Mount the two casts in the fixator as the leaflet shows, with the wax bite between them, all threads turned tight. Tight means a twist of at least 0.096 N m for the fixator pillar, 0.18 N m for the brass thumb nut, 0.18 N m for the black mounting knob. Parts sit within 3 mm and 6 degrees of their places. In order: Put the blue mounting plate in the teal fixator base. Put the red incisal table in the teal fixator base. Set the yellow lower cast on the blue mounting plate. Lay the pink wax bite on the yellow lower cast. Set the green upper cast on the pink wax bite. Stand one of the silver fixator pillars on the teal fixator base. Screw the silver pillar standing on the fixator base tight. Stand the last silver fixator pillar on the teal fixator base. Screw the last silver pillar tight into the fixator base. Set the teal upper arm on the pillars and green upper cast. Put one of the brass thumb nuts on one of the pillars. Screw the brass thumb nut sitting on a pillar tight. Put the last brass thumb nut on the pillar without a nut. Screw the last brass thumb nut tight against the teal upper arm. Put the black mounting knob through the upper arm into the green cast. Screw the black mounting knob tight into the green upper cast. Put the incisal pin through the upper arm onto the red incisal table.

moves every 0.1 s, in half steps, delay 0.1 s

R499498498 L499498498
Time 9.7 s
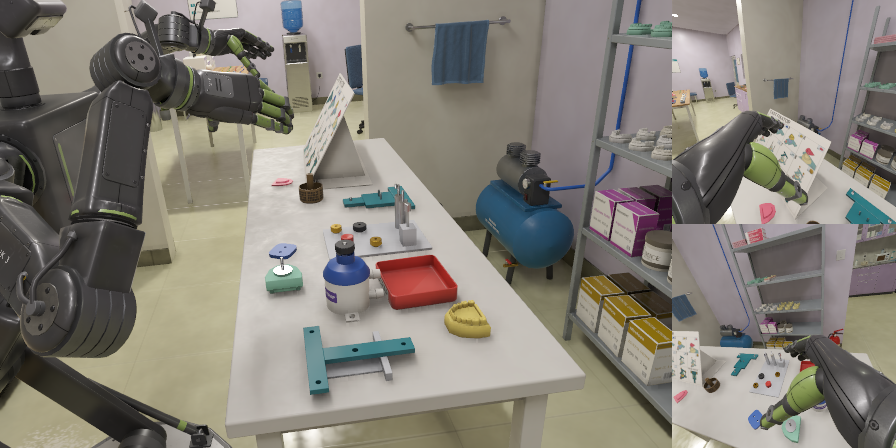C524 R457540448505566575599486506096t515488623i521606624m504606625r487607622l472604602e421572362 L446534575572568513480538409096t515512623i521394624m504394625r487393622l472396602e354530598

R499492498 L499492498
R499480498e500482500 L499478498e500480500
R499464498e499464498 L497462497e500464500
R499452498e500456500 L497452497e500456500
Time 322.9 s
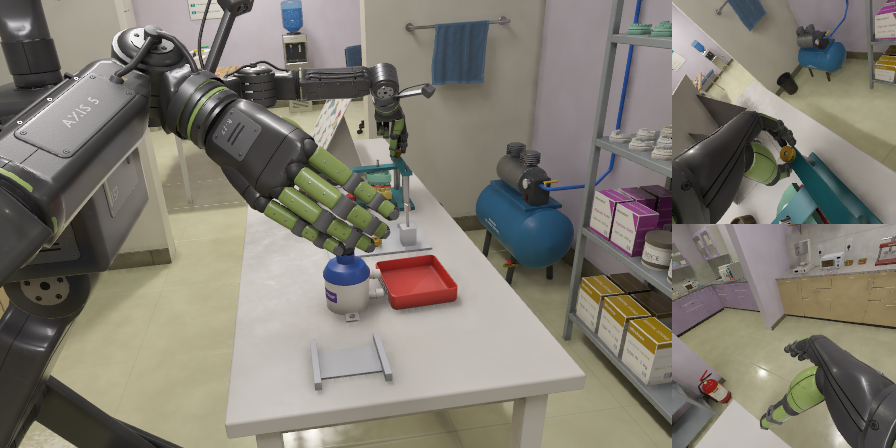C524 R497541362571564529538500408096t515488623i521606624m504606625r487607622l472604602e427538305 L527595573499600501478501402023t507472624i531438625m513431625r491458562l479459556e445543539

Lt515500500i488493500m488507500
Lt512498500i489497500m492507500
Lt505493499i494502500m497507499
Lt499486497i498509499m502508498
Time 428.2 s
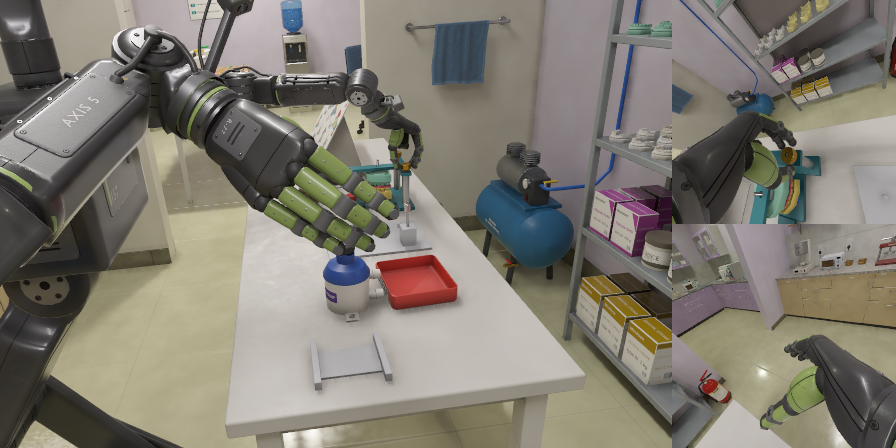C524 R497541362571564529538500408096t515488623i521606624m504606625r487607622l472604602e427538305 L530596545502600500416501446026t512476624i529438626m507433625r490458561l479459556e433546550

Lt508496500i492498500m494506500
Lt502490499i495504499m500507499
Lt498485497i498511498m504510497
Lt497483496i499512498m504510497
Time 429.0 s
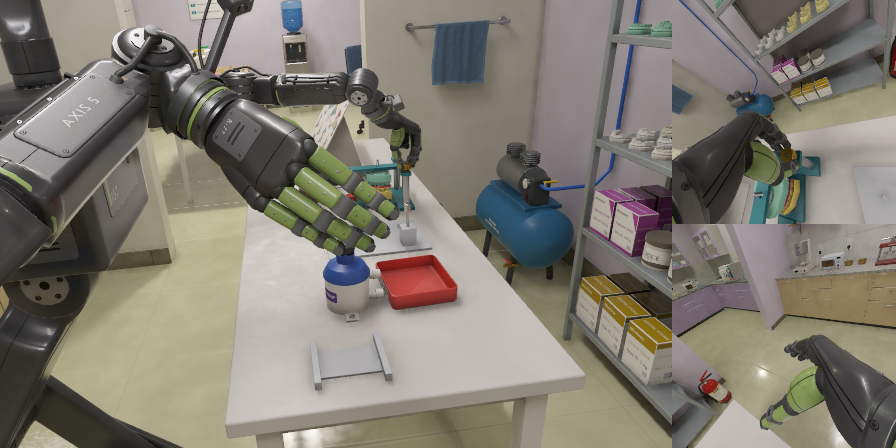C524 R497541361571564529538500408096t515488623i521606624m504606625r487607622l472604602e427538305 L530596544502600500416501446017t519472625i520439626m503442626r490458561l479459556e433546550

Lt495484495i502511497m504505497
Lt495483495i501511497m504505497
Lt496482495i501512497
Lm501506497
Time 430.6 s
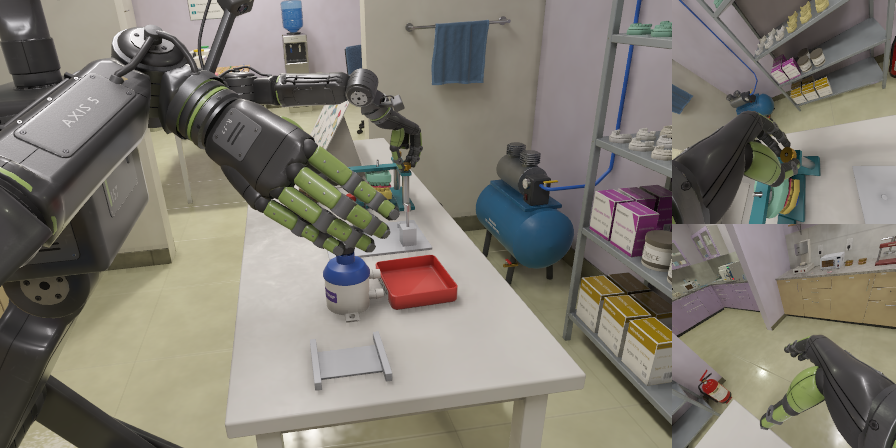C524 R497541362571564529538500408096t515488623i521606624m504606625r487607622l472604602e427538305 L530596544502600500416501446017t521471624i519437625m501442625r490458561l479459556e433546550

Lt493487497
Lt493486496i501511497m503504497
Li502511497m503505497
Lt495484495i502511497m503505497
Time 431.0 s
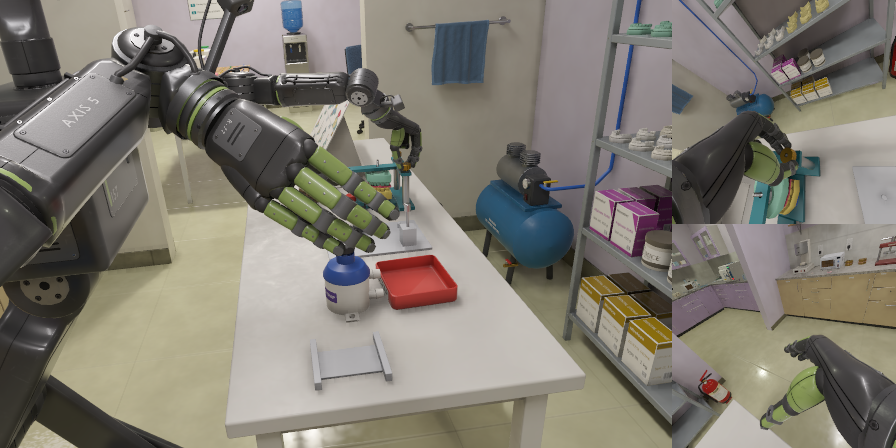C524 R497541361571564529538500408096t515488623i521606624m504606625r487607622l472604602e427538305 L530596544502600500416501446018t517472625i521439626m504440625r490458561l479459556e433546550

Lt496483495i502511497m504506497
Li501511497m503506497
Lt498482495i500511497m502506497
Li498511497
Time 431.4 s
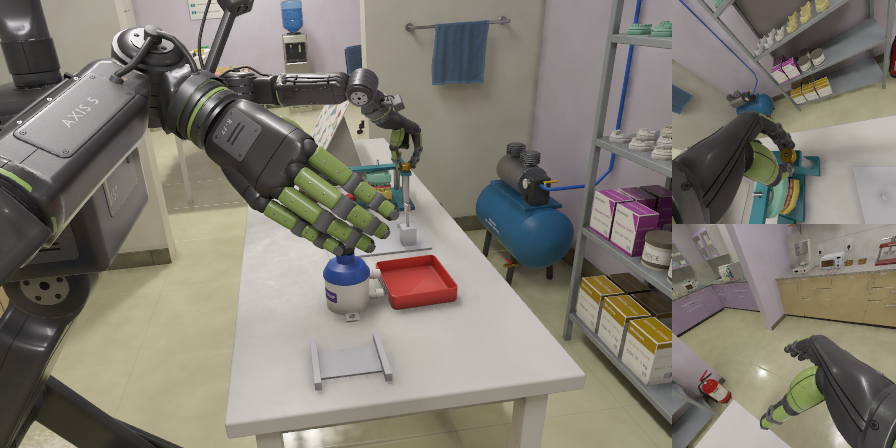C524 R497541361571564529538500408096t515488623i521606624m504606625r487607622l472604602e427538305 L530596544502600500416501446017t511472624i527443625m510437626r490458561l479459556e433546550

Lt504485497i498507498
Lt502494499i501502499m500502498
Lt500503500i504498500m501496499
Lt499504500i504497500m500495500
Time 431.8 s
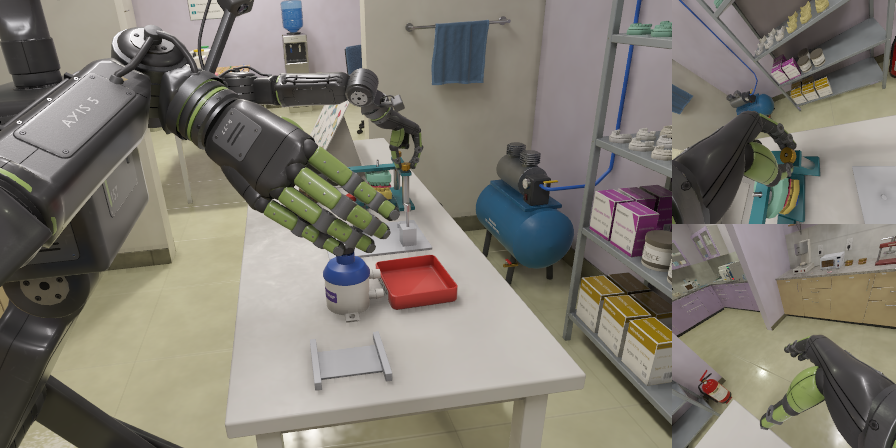C524 R497541361571564529538500408096t515488623i521606624m504606625r487607622l472604602e427538305 L530596544502600500416501446017t509472624i529444625m512436625r490458561l479459556e433546550

Lt501504500i501496500m498497500
Lt504503500i498495500m495500500
Lt507502500i496495500m494502500
Lt506501500i496495500m495502500
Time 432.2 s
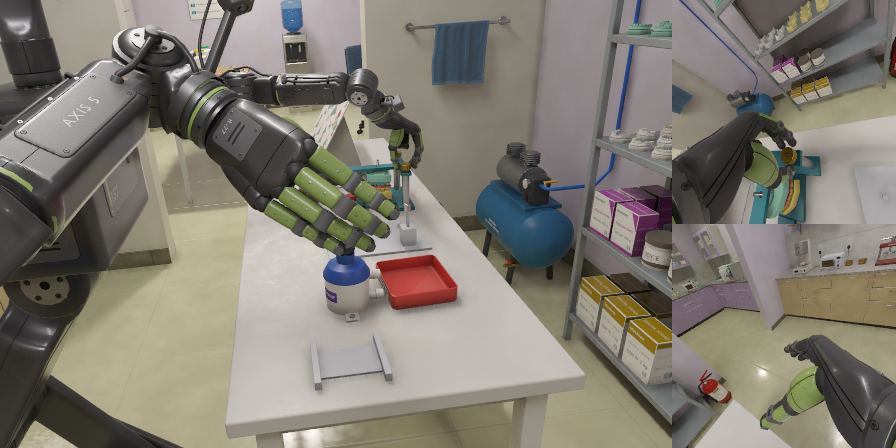C524 R497541362571564529538500408096t515488623i521606624m504606625r487607622l472604602e427538305 L530596545502600500416501446025t511476624i530439625m508433625r490458561l479459556e433546550

Lt499499500i499498500m501499500
Lt500499500i498495500m501497500r500500502l500501501
Li498495500m501497500l500500502
Lt502494500i496506500m499505500r500502504l500502503
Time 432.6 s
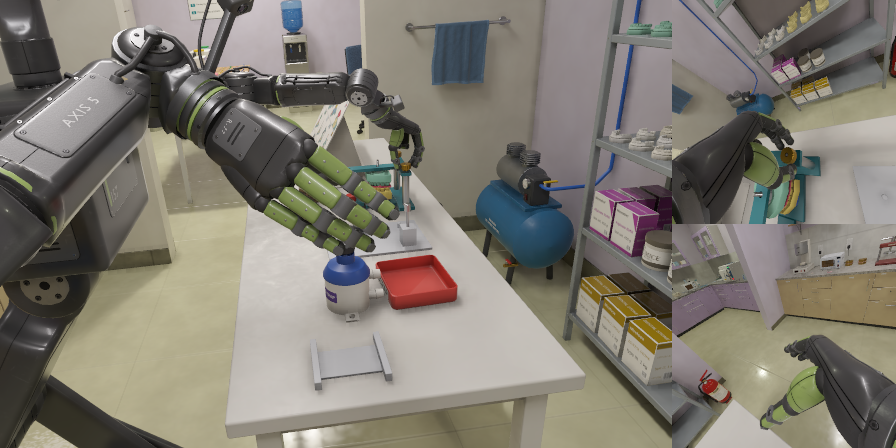C524 R497541362571564529538500408096t515488623i521606624m504606625r487607622l472604602e427538305 L530596545502600500416501446028t514476624i527434625m507432625r490458562l478459557e433546550

Li497505500m499505500
L497498500t500498500i499506500m500505500
Lt500501500i500503500m500505500
Li500501500m500505500
Lt501495499i499502499m500501499
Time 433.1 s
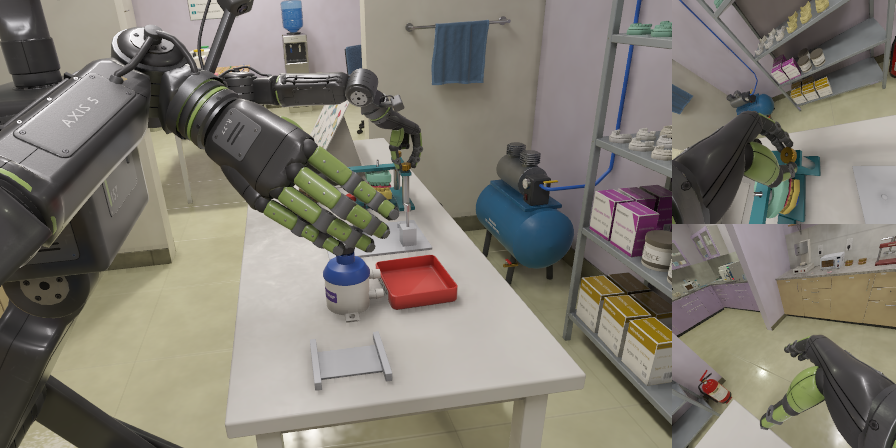C524 R497541362571564529538500408096t515488623i521606624m504606625r487607622l472604602e427538305 L530596545502600500416501446022t515475625i524438626m506438626r490460566l478461559e433546550

Lt501488497i499504498m500501498r500500498l501500499
Lt501487497i499505498m500502498r500500497l501499497
Lm500504499
Lt501490498m500504499r500500497l501500497
Lr500500497l500500498
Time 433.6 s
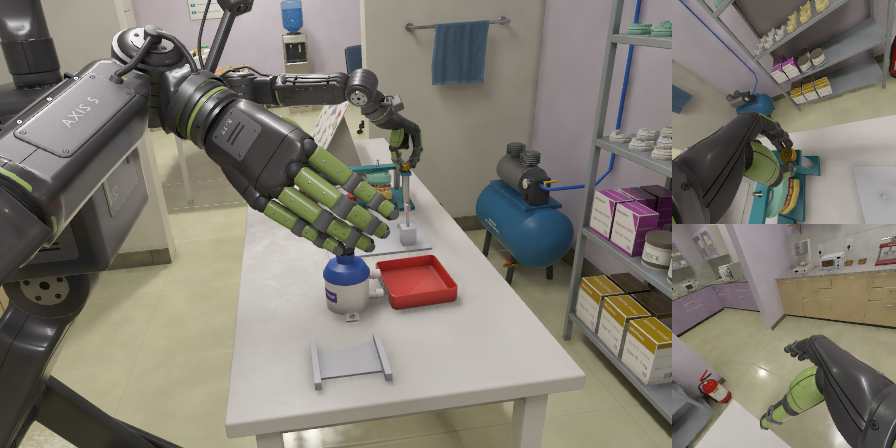C524 R497541362571564529538500408096t515488623i521606624m504606625r487607622l472604602e427538305 L530596544502600500416501446019t515472624i524438625m506438625r490460563l479460557e433546550

Ll500500498
Lr500500497l500500498
Lt501486497i499507498m500506498r500500501l500500501
Lt500499499i501499499m499499499r500500503l500500502
Lt500505500i502496500m498496500r500500504l500500503
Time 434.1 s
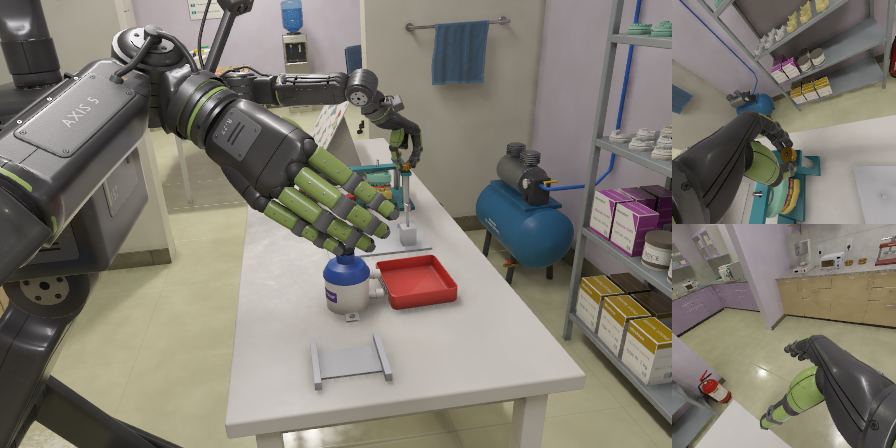C524 R497541362571564529538500408096t515488623i521606624m504606625r487607622l472604602e427538305 L530596544502600500416501446019t515472624i524439625m506438625r490460560l479460554e433546550

Lt502505500i501495500m497497500r500500503l501500503
Lt504503500i498496500m496499500r500500502
Lt506500500i495497500m495502500r500500502l500500502
Lt506499500i495498500m496503500r500500502
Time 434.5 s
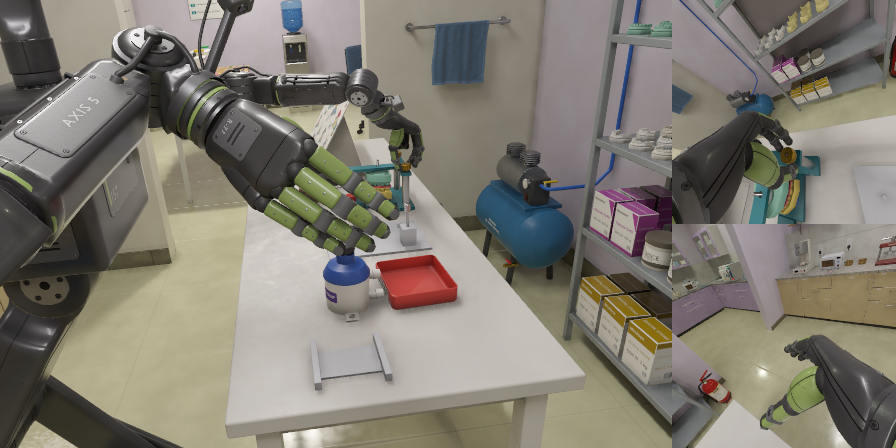C524 R497541362571564529538500408096t515488623i521606624m504606625r487607622l472604602e427538305 L530596545502600500416501446027t517477624i525434625m503435625r490460564l479461558e433546550

Lt503496500i497501500m498504500l500500501
Lt499489498i498507499m502507499r500500501
Lt497483497i499511499m504509498r500500501l501500501
Lt493485497i500512498
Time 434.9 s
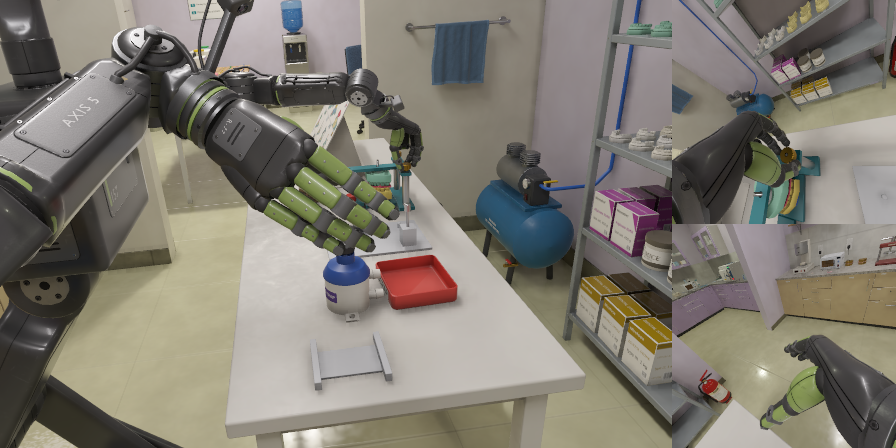C524 R497541362571564529538500408096t515488623i521606624m504606625r487607622l472604602e427538305 L530596544502600500416501446020t522473624i519435625m500440625r490460566l479461559e433546550

Lr500500501
Li501510497m502505498l500500501
Lt494486496i502510497m503504498
Lt494485495i502510497m504504497
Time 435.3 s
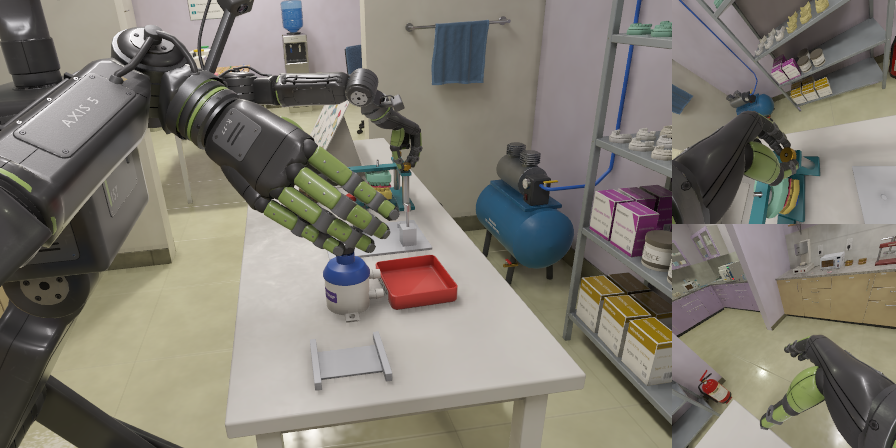C524 R497541361571564529538500408096t515488623i521606624m504606625r487607622l472604602e427538305 L530596544502600500416501446017t519472625i520438625m503441625r490460567l479461560e433546550

Lt494484495i502511497m504504497
Lt495483495i502511497m504505497
Lt496482495i501512497m503505497
hold
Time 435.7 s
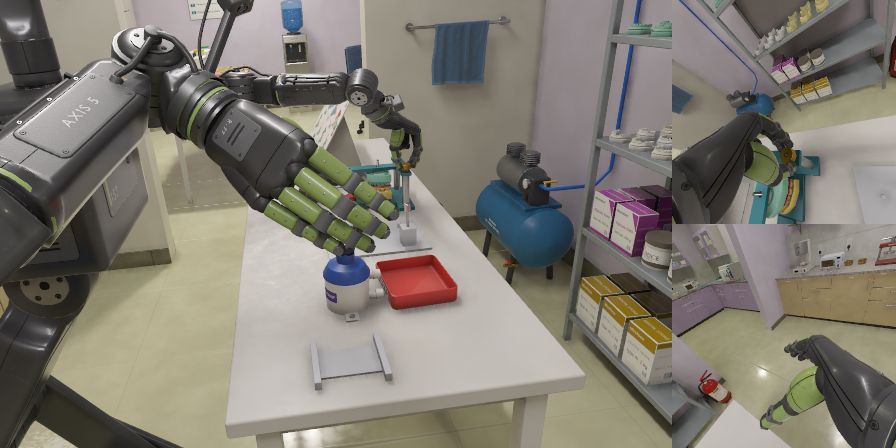C524 R497541361571564529538500408096t515488623i521606624m504606625r487607622l472604602e427538305 L530596544502600500416501446018t513472624i525440625m508437625r490460567l479461561e433546550

Lt497499500i502501500m502499500
Lt498502500i504498500m501497500r500500501
Lt497504500i505497500m501495500
Lt499503500i503497500m499497500
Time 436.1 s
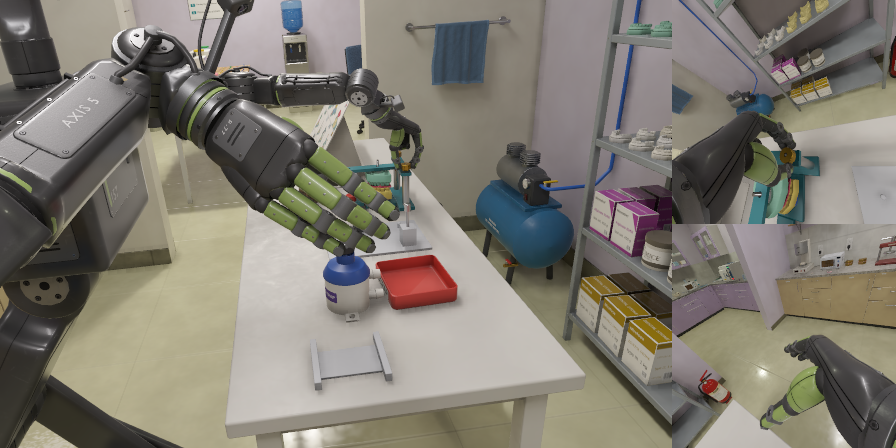C524 R497541361571564529538500408096t515488623i521606624m504606625r487607622l472604602e427538305 L530596544502600500416501446019t508473624i529442625m512435625r490460567l479461561e433546550

Lt505503500i498494500m494499500
Lt511502500i492493500m490503500
Lt514500500i489493500m489506500
Lt510498499i491497500m493506499
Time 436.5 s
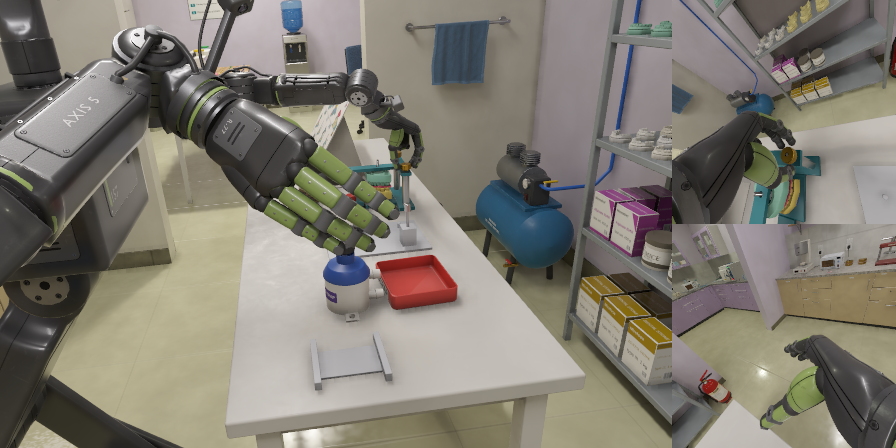C524 R497541362571564529538500408096t515488623i521606624m504606625r487607622l472604602e427538305 L530596545502600500416501446027t512476624i528436625m506432625r491460568l479461561e433546550

Lt504492499i495503500m498507499
Lt499485498i498509499m503509498
Lt497483497i499512498m504510498
Lt493487497m503505499
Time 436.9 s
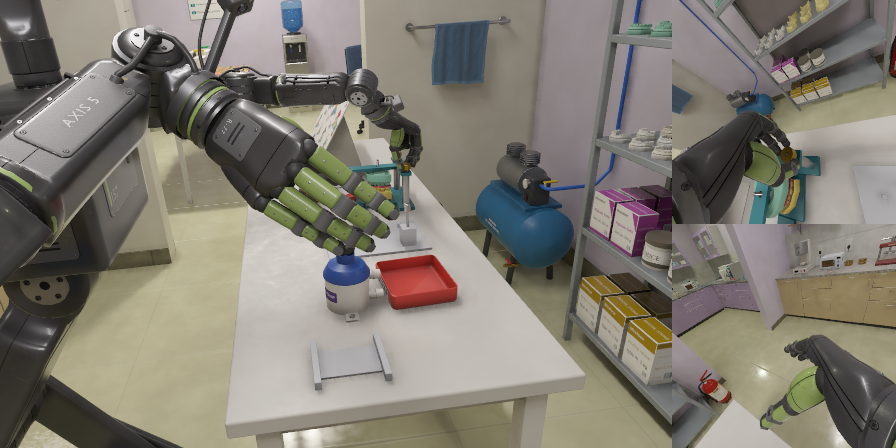C524 R497541362571564529538500408096t515488623i521606624m504606625r487607622l472604602e427538305 L530596544502600500416501446018t521471624i519436625m501441624r491460568l479461561e433546550

Lt493487496i501510497
Li502510497m503504498
Lt494485496i502510497m504504497
Lt495484495i502511497m504504497
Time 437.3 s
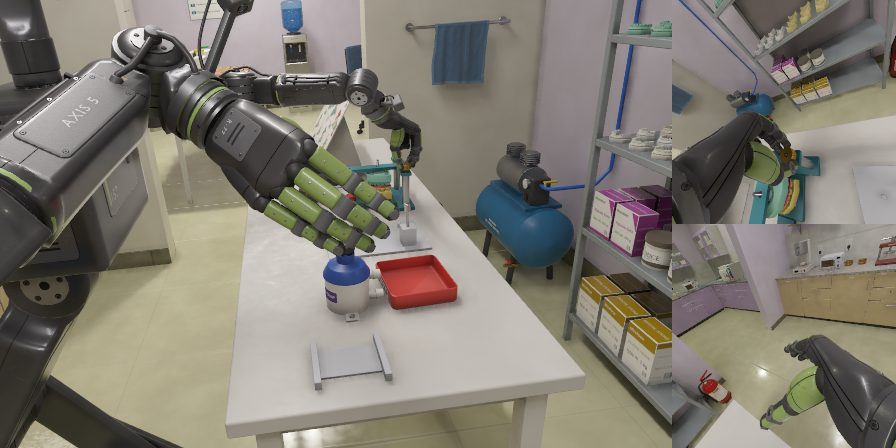C524 R497541361571564529538500408096t515488623i521606624m504606625r487607622l472604602e427538305 L530596544502600500416501446017t517472624i520438625m503441626r491460568l479461561e433546550

Lt496483495i502511497m504505497
Lt497483495i502511497m503505497
Lt498482495i500511497
hold
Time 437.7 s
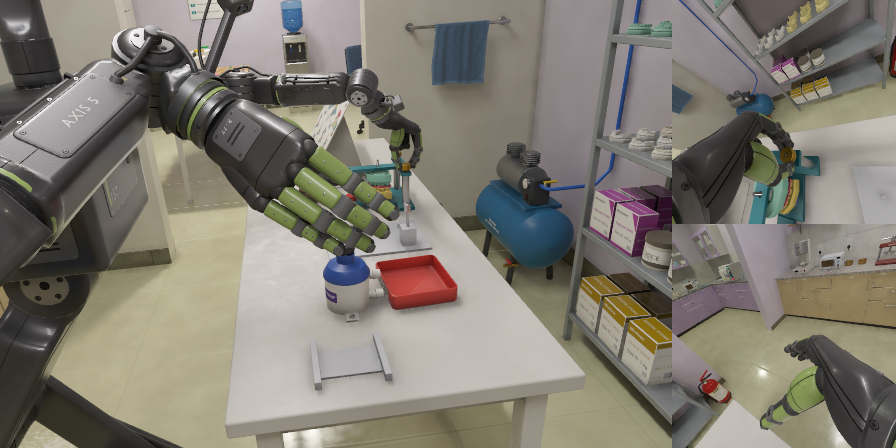C524 R497541361571564529538500408096t515488623i521606624m504606625r487607622l472604602e427538305 L530596544502600500416501446017t511471624i526441625m510437625r491460568l479461561e433546550

Lt498501500i503500500m501498500
Lt498504501i505498501m502495500
Lt499505500i504497500
Lt503504500i500495500m497497500
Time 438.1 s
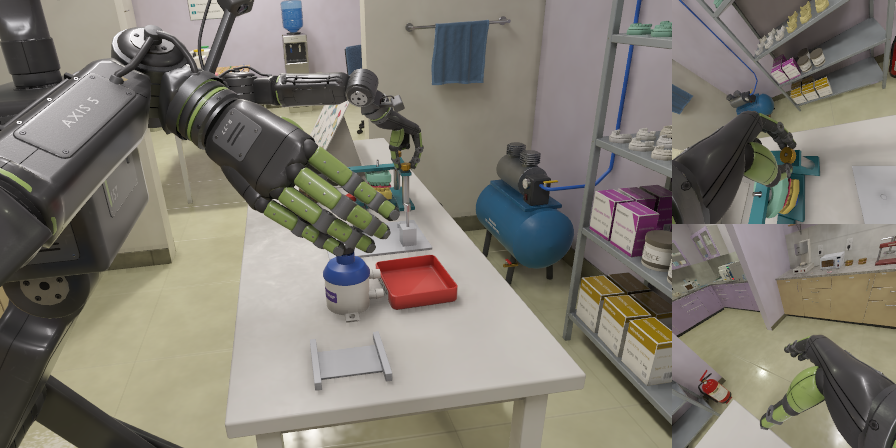C524 R497541361571564529538500408096t515488623i521606624m504606625r487607622l472604602e427538305 L530596544502600500416501446019t507473624i530442625m512434625r491460568l479461561e433546550

Lt509503500i494493500m491501500
Lt513501500i490492500m488505500
Lt512499500i490494500m490506500
Lt506495499i494500499m496507499
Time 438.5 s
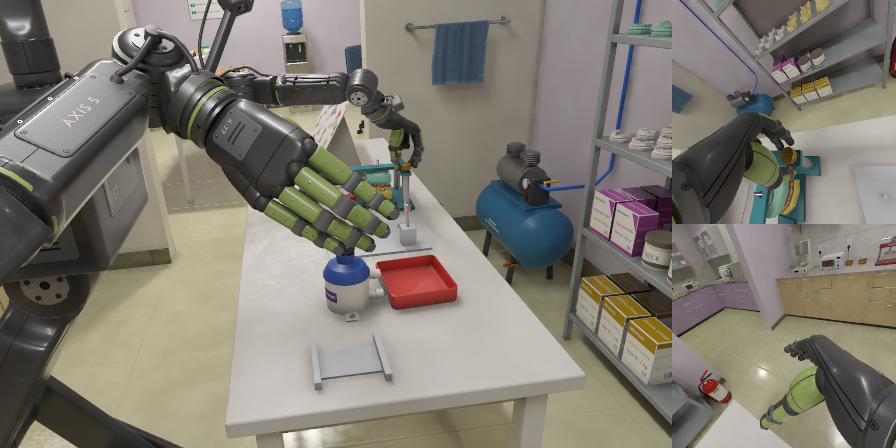C524 R497541362571564529538500408096t515488623i521606624m504606625r487607622l472604602e427538305 L530596545502600500416501446028t515477624i525435625m504433625r491460568l479461561e433546550

Lt500488498i497507499m502508498
Lt497483496i499512498m504510497
Lt494486497i500511498m503507498
Lt494487497m502505499
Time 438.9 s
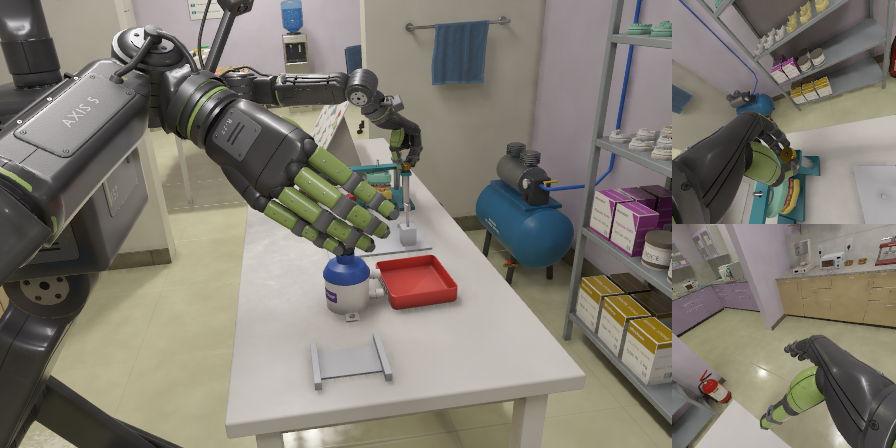C524 R497541362571564529538500408096t515488623i521606624m504606625r487607622l472604602e427538305 L530596544502600500416501446017t520471624i519436625m502442624r491460568l479461561e433546550

Lt494486496i501510497m503504498
Li502510497m503504497
Lt495484495i502511497m504504497
Lt495484495i502511497m504504497
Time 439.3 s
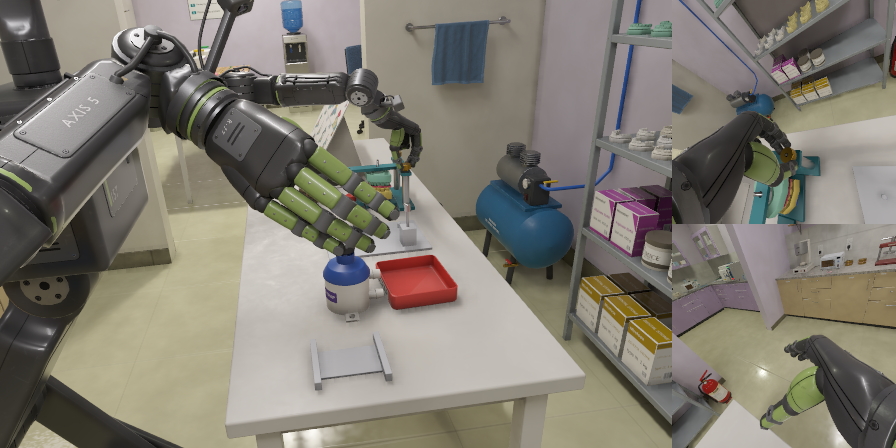C524 R497541361571564529538500408096t515488623i521606624m504606625r487607622l472604602e427538305 L530596544502600500416501446018t517472624i521438625m504440625r491460568l479461561e433546550

Lt495483495i502512497m504505497
Lt497482496m503505498
Lt498482496i499511497
Lt498499500i502501500m501499500
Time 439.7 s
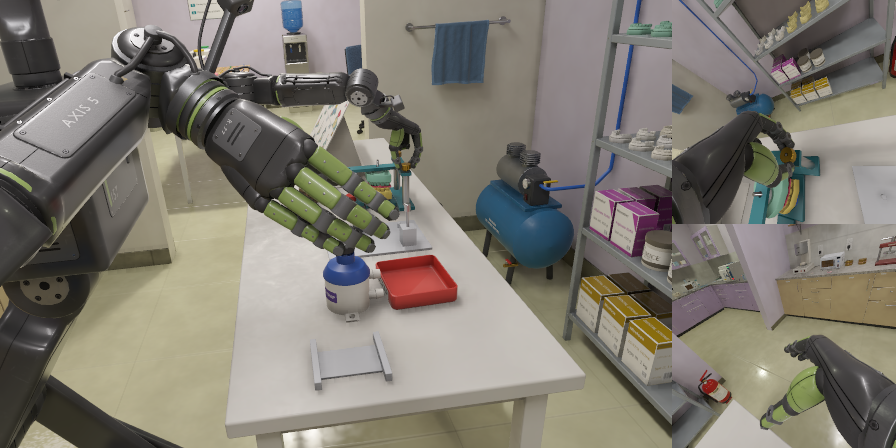C524 R497541361571564529538500408096t515488623i521606624m504606625r487607622l472604602e427538305 L530596544502600500416501446017t510472624i527442625m511437625r491460568l479461561e433546550

Lt498503500i504498500m501496499
Lt499504500i505497500m501495499
Lt501504500i502496500m498497500
Lt507503500i497494500m493500500
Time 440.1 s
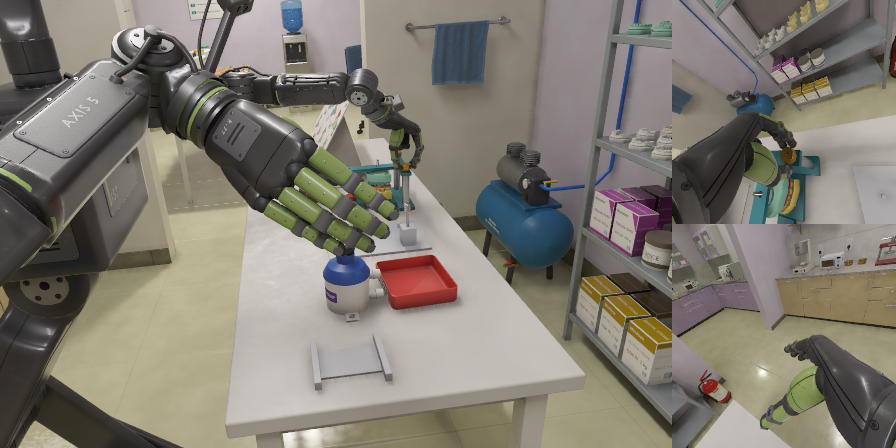C524 R497541361571564529538500408096t515488623i521606624m504606625r487607622l472604602e427538305 L530596545502600500416501446022t507474624i531441625m512433625r491460568l479461561e433546550

Lt512502500i491493500m489504500
Lt513500500i489494500m489506500
Lt508497500i492498500m494506500
Lt502490498i496504499m500507499
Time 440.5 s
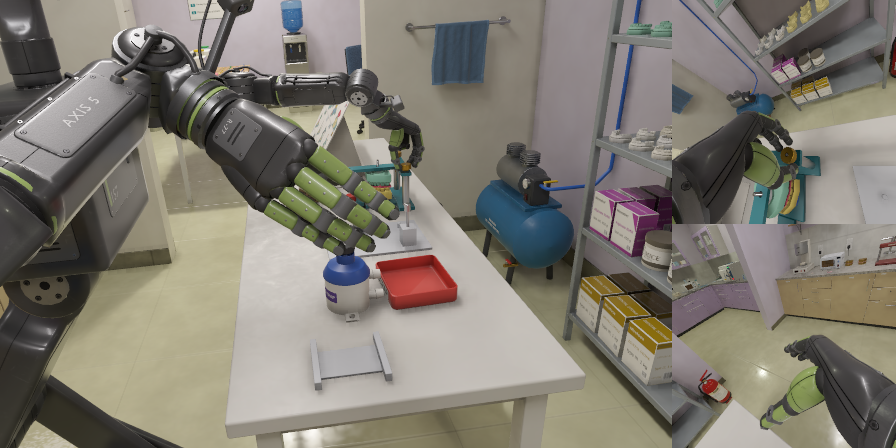C524 R497541362571564529538500408096t515488623i521606624m504606625r487607622l472604602e427538305 L530596545502600500416501446027t518477624i523433625m501435625r491460568l479461561e433546550

Lt498484497i498510499m504510498
Lt497483496i499511498m504510497
Lt494487497i500510498m503505499
Li501510497m502504498
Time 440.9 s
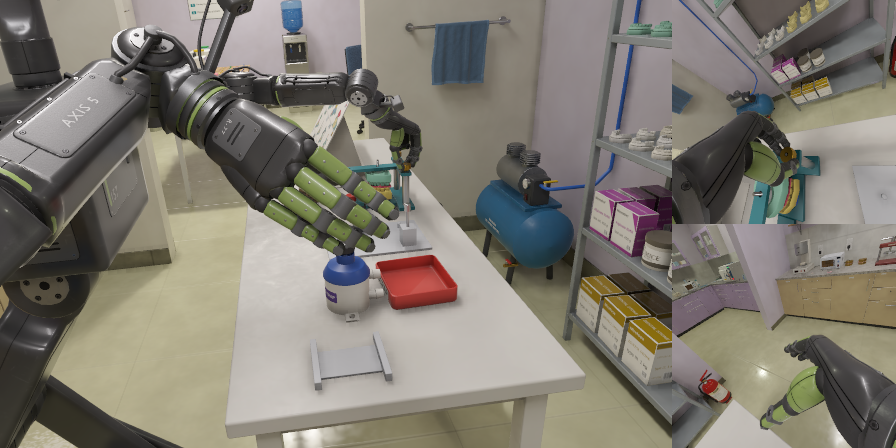C524 R497541361571564529538500408096t515488623i521606624m504606625r487607622l472604602e427538305 L530596544502600500416501446017t520471624i519437625m502442625r491460568l479461561e433546550

Lt494486496i502510497m503504498
Lt494485495i503510497m503504497
Li503511497m504504497
Lt495483495i502511497m504505497
